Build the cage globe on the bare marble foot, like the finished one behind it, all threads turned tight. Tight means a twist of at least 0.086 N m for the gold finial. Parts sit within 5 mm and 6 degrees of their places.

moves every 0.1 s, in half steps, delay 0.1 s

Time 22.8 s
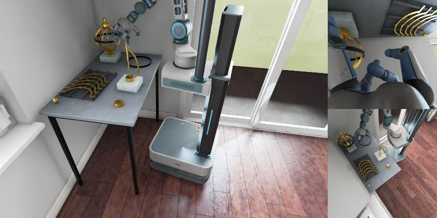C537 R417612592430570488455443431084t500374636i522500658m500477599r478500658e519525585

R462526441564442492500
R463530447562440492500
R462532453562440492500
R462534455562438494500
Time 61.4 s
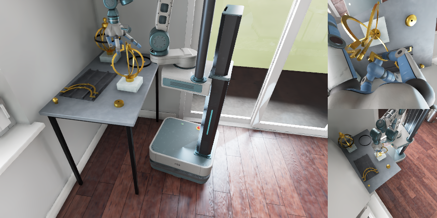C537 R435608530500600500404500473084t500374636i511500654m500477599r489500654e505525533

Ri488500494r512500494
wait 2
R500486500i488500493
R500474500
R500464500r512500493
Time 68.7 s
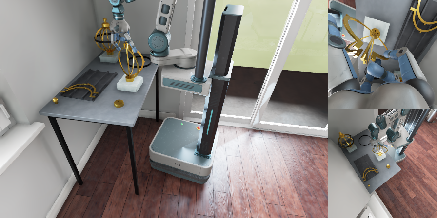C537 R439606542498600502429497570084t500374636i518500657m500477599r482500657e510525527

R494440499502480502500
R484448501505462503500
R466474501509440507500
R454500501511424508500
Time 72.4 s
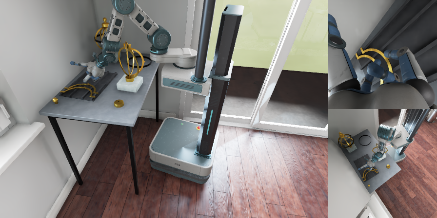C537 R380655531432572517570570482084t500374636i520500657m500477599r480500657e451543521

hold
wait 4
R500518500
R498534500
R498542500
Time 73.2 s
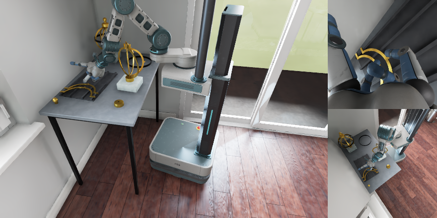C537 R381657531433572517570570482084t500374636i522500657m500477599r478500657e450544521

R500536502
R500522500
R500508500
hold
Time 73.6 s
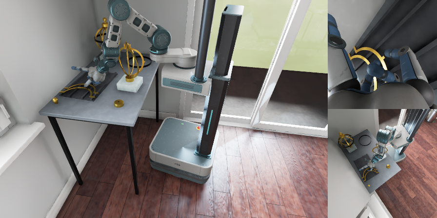C537 R380664531433572517570570482084t500374636i522500657m500477599r478500657e446550519

hold
Ri489500497r511500497
hold
Ri489500497r511500497
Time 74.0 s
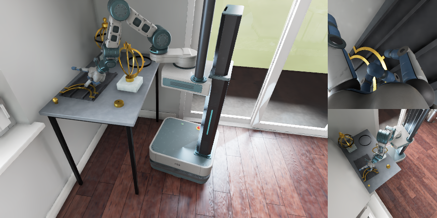C537 R380664531433572517570570482084t500374636i516500656m500477599r484500656e445550519

Ri488500495r512500495
Ri487500494r513500494
Rr512500494
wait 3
R500490500
R500476500
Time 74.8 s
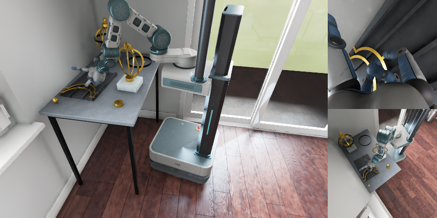C537 R380664531433572517570570482084t500374636i516500657m500477599r485500657e445550519

R500462500
R500454500
R500456500
R500464502
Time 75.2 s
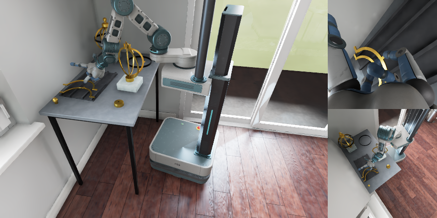C537 R380656530432572517569570482084t500374636i516500657m500477599r485500657e450544521

R500478502
hold
hold
hold
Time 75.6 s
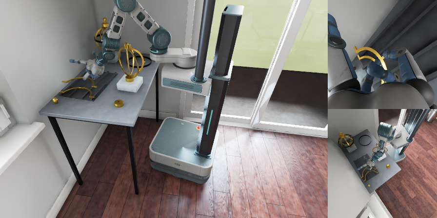C537 R380652531433572517570570482084t500374636i516500657m500477599r485500657e453541523

R500488498496506501500
R503476495492516501500
R507464491484528503500
R510456488479538505500
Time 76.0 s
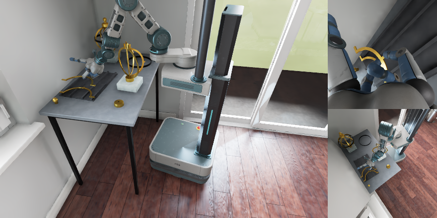C537 R381649530434572519567569474084t500374636i516500657m500477599r485500657e455539522

R512448488471552511500
R514444486466564514500
R516444485462572518500
R516448489463574522500
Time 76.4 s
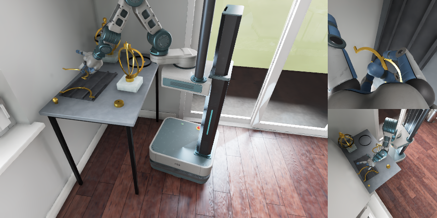C537 R384636527438573530538561430084t500374636i516500657m500477599r485500657e465533516

R517454491464576526500e528492459
R515460492464576528500e524496460
R515462492464576530500e518498463
R515466495465574532500
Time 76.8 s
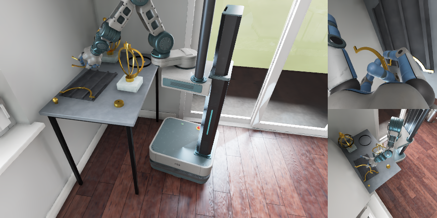C537 R387628526444571542489543411084t500374636i516500657m500477599r485500657e470532511

R518470497465574536500
R517472495468574538500
R517474495470574539500
R520476497470572541500
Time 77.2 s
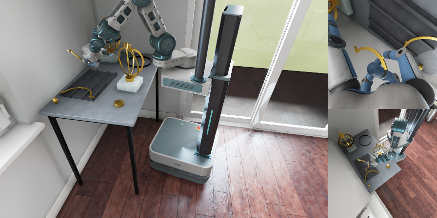C537 R392621525452570554430506429084t500374636i516500657m500477599r485500657e473532503

R522480496471572543500
R522480496471572545500
R524482496473572545500
R526484496473572547500
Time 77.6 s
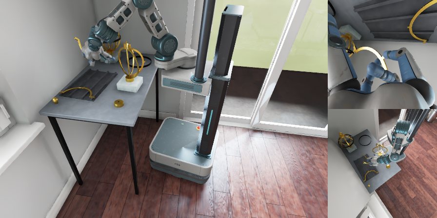C537 R396617525459568561409473470084t500374636i516500657m500477599r485500657e474533499

R527486494475570549500
R529486493475570549500
R536488494477570548500
R540492496477570548500
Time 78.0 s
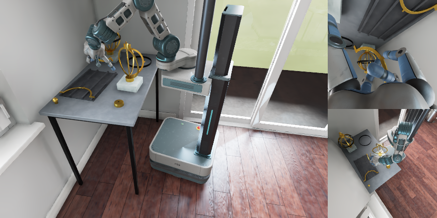C537 R403614524469568566423441524084t500374636i516500657m500477599r485500657e475534495

R544496495479568546500
R548502494483564543500
R551510500486554537500
R549518504490540526500
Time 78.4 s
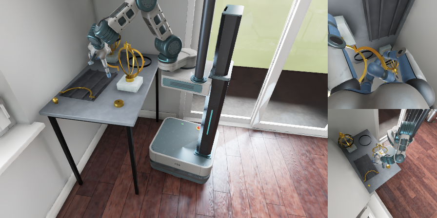C537 R412614523478570568466429562084t500374636i516500657m500477599r485500657e478534492

R544520507494522513500
R532518507
R517510505
R507504503
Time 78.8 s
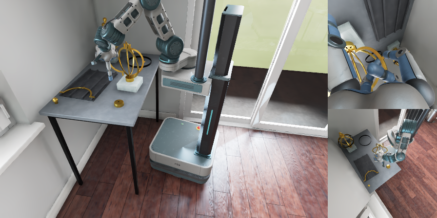C537 R421618525482571568482429568084t500374636i516500657m500477599r484500657e482532492

hold
hold
hold
R509502503
R517508505
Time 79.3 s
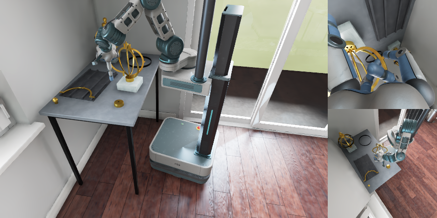C537 R421619525482571568481429568084t500374636i516500657m500477599r485500657e483532492

R521514507
R520518509
R513520506
R507518503
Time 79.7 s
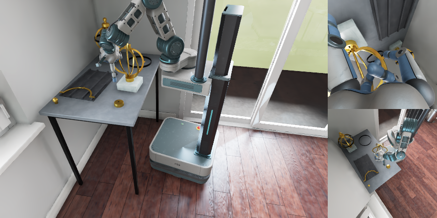C537 R425622527482571568481429568084t500374636i516500657m500477599r485500657e484531492

hold
R502504500
hold
hold
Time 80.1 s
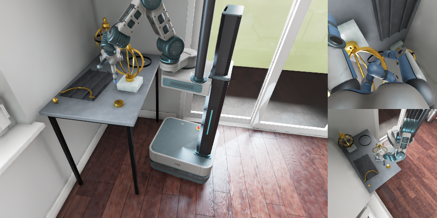C537 R426624527482571568481429568084t500374636i516500657m500477599r485500657e484531492

hold
R500506500
R500514498502498500500
R500518498
R499516496502498498500
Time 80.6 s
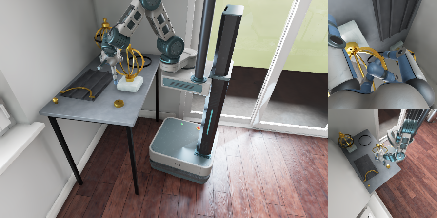C537 R426626526481570569481429567084t500374636i516500657m500477599r485500657e483532491

R500508498
hold
hold
Ri507500500r493500500
hold
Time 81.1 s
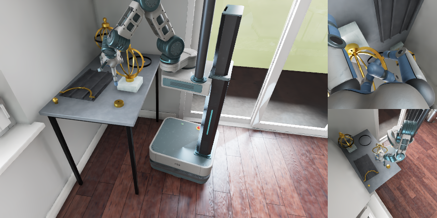C537 R425627526482570569480429567084t500374636i516500657m500477599r484500657e481533490

hold
Ri507500499r493500499
Ri506500500r494500500
Ri504500501r496500501
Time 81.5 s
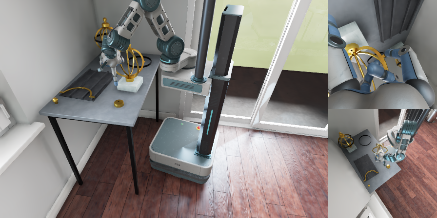C537 R426627526482570569480429567084t500374636i523500656m500477599r477500656e481533490

hold
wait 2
R501494492
R501484482
R494472473
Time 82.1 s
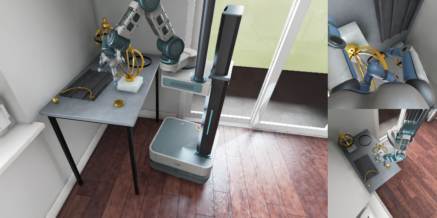C537 R426627525482570569480429567084t500374636i527500657m500477599r473500657e482533490

R481460471500498500500
R470446477497488494500
R465434485492476487500
R479432505486458478500e549468553
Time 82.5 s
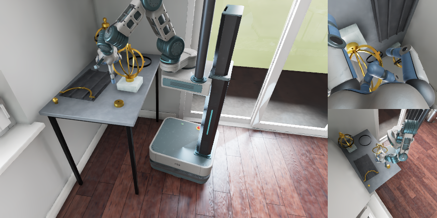C537 R422618519480571568476430567084t500374636i527500657m500477599r473500657e484532490

R498436523483442470500
R513440528480432467500
R515446528478428463500
R516452524476426461500
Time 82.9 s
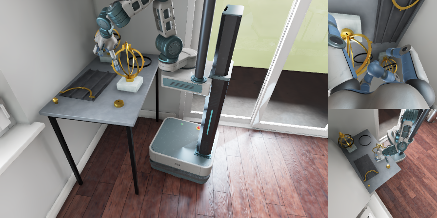C537 R421604522473585546433449554084t500374636i527500657m500477599r473500657e501524509

R520456521476426461500
R528462520478426461500
R535470519478426461500
R544480521478430463500
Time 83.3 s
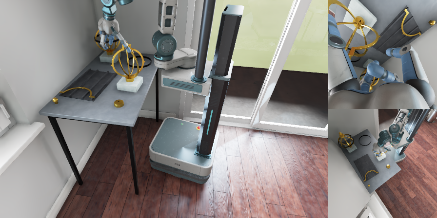C537 R425596526479595521405475520084t500374636i527500657m500477599r473500657e507524519

R546492523478438467500
R537514518484454474500
R524532512489472484500
R511538504
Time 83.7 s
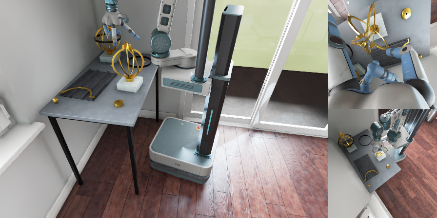C537 R434594529496600502403497478084t500374636i527500657m500477599r474500657e508525527

R504536501
R500522500500500498500
hold
hold
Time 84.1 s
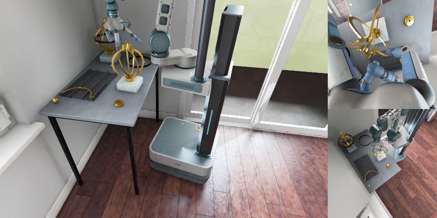C537 R435601530500600500404500473084t500374636i527500657m500477599r474500657e507525527

hold
R500514500
R500528500
R500534500
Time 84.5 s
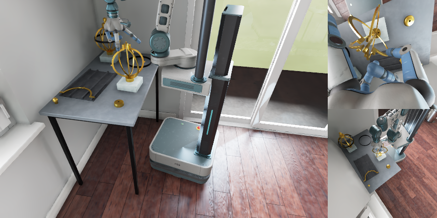C537 R435602530500600500404500473084t500374636i527500657m500477599r474500657e506525527

R500530502
R500518502500500502500
hold
hold
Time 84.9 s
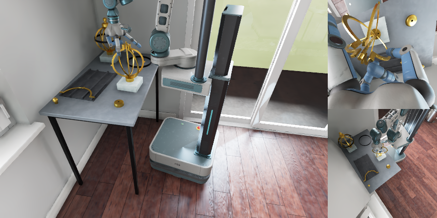C537 R435608530500600500404500473084t500374636i527500657m500477599r474500657e505525528

Ri493500501r507500501
Ri491500499r509500499
Ri490500498r510500498
Ri488500496r512500496
